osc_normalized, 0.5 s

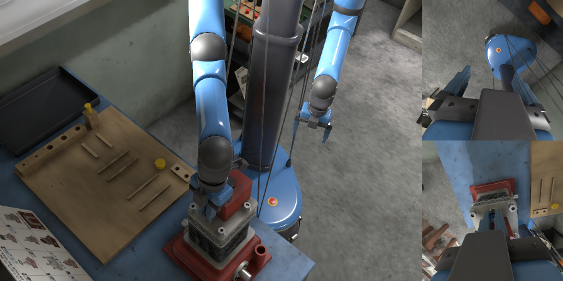R 680 34 1084, 9 -4 -100, -38 -92 0, 13. L 160 217 891, 0 0 -100, 0 -100 0, 94. Base. Camera 1188 216 2040, -59 -21 -78, -35 93 2

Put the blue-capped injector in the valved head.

[0.000, 0.000, -0.003, -0.005, -0.015, 0.000, 0.49, 0.000, 0.000, 0.000, 0.000, 0.000, 0.000, -1.00, 0.000, 0.000, 0.000]
